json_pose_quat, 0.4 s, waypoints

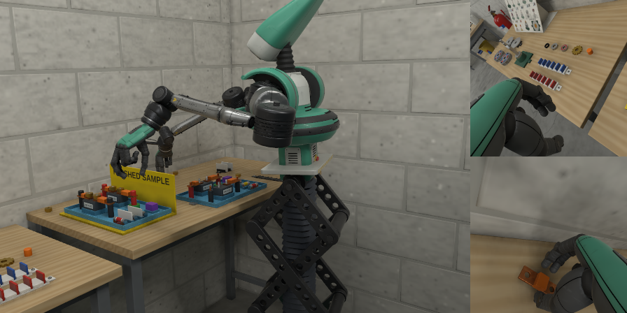R 662 -193 26, 0 0 -100, 66 -75 0, 35, tips 15 22 125, 24 72 126, 6 73 125, -10 40 66, -21 39 59. L 312 499 223, 0 0 -100, -71 -71 0, 36, tips 15 -21 125, 23 -72 126, 7 -72 126, -10 -40 66, -22 -39 59. Base. Camera -405 1478 502, 38 -90 -20, -92 -38 -3
{"right": {"position": [0.662, -0.193, 0.026], "rotation": [0.001, 0.937, 0.350, 0.001], "gripper": 0.035, "thumb": [0.015, 0.022, 0.125], "index": [0.024, 0.072, 0.126], "middle": [0.006, 0.073, 0.125], "ring": [-0.010, 0.040, 0.066], "little": [-0.021, 0.039, 0.059]}, "left": {"position": [0.312, 0.499, 0.223], "rotation": [0.002, 0.924, -0.383, -0.001], "gripper": 0.036, "thumb": [0.015, -0.021, 0.125], "index": [0.023, -0.072, 0.126], "middle": [0.007, -0.072, 0.126], "ring": [-0.010, -0.040, 0.066], "little": [-0.022, -0.039, 0.059]}, "base": [0.000, 0.000, 0.000]}

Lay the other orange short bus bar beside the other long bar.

{"right": {"position": [0.662, -0.193, 0.011], "gripper": 0.036, "ring": [-0.011, 0.040, 0.066]}, "left": {"middle": [0.007, -0.073, 0.126], "ring": [-0.010, -0.040, 0.065], "little": [-0.022, -0.039, 0.060]}}
